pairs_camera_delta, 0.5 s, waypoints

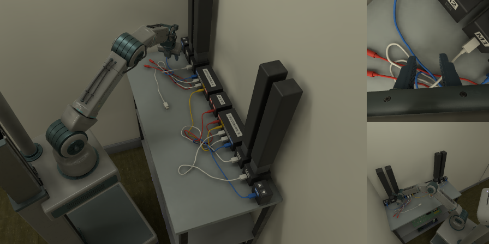R -55 -333 1644, 11 30 95, 95 25 -19, 35. Base. Camera 1168, 0 -62 -78

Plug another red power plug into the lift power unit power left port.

position x=-74 y=-4 z=+13 rotation rx=-1.6 ry=-29.0 rz=-35.8 | base forward=+0 left=+0 turn_left=+0.0
